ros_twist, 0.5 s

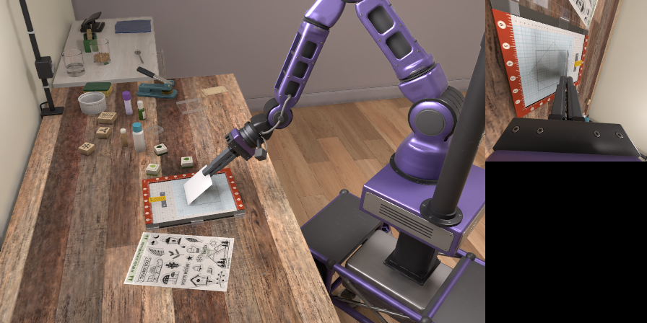R 445 347 70, 42 64 -64, 35 53 77, 2. Camera -277 990 795, 55 -60 -58, -73 -68 0

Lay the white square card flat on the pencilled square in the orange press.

twist: {linear: {x: 0.008, y: 0.000, z: -0.011}, angular: {x: -0.01, y: 0.00, z: 0.00}}
gripper: {position: 0.000}
